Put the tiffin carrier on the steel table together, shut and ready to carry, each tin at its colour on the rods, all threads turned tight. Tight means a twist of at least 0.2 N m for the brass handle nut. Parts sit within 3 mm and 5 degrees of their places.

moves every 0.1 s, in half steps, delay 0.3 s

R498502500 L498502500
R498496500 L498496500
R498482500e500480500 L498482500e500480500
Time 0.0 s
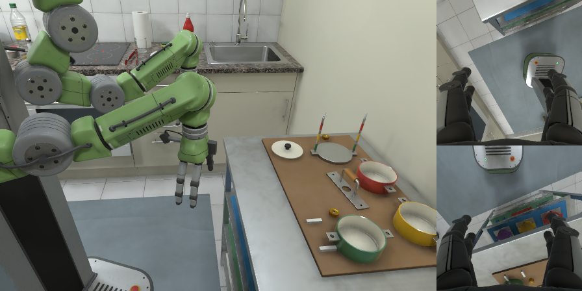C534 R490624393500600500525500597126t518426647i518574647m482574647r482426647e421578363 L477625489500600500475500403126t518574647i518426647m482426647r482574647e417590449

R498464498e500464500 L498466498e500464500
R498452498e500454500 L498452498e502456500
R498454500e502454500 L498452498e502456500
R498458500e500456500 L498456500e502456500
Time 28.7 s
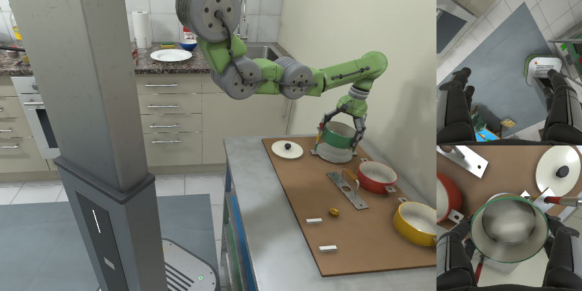C534 R613631470486599499427491568104t518440648i518560648m482561648r482440648e551569439 L387608557500600500584500446126t518574647i518426647m482426647r482574647e407573488

Ri502473501m502471501r501529501
R496502498i502473501m502471501r502529501
R498504498i502473501m502471501r502529501
Ri502473501m502471501r502529501
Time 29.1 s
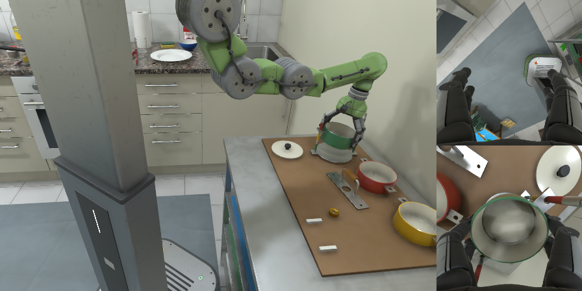C534 R613632471486599499427490568104t518440648i518560648m482561648r482440648e552570440 L387608557500600500584500446126t518574647i518426647m482426647r482574647e407573488

Ri502473501m502471501r502529501
Ri502473501m502471501r502529501
Ri502473501m502471501r502529501
Ri502473501m502471501r502529501
R498512498i502473501m502471501r502529501
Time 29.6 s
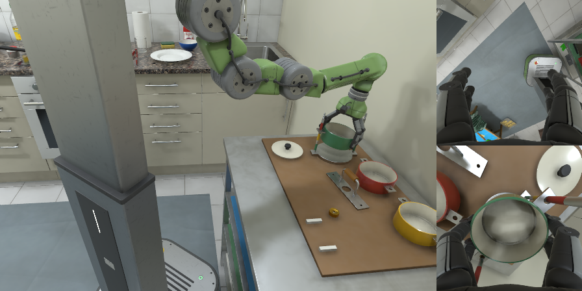C534 R613632471486599499427490568104t518440648i518560648m482561648r482440648e551570440 L387608557500600500584500446126t518574647i518426647m482426647r482574647e407573488

R498532498i502473501m502471501r502529501
R498544500i502473501m502471501r502529501
R498544500i502473501m502471501r502529501
R498536500i502473501m502471501r502529501
R498524498i502473501m502471501r502529501
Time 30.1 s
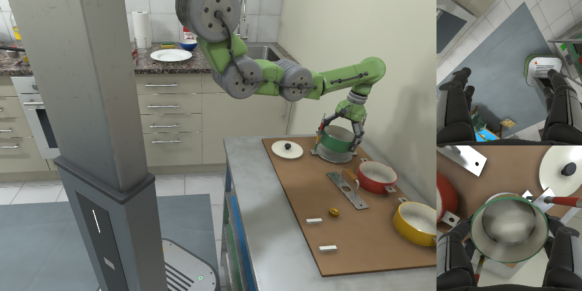C534 R613638471486599499427490568104t518440648i518560648m482561648r482440648e552572440 L387608557500600500584500446126t518574647i518426647m482426647r482574647e407573488

R498512498i502473501m502471501r502529501
Ri502473501m502471501r502529501
Ri502473501m502471501r502529501
R498510498i502473501m502471501r502529501
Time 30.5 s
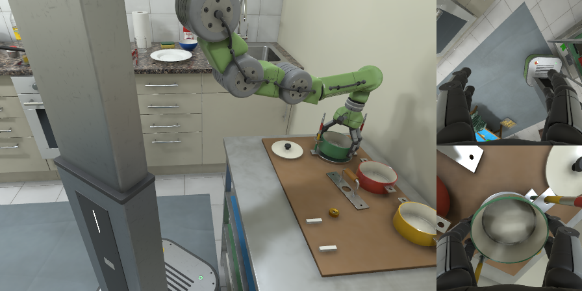C534 R613642471487599499427491568104t519440648i518560648m482561648r482440648e552573440 L387608557500600500584500446126t518574647i518426647m482426647r482574647e407573488

Ri502473501m502471501r502529501
Rt499516502i502473502m502471502r502528502
Ri502473502m502471502r502528502
Ri502473501m502471501r502528501
Ri502472501m502470501r502529501
R498510498500500500500t499517501i502472501m502469501r502530501
R498508498500500496500i502472501m502469501r502529501
R496508498501498492500i502472501m502470501r502529501
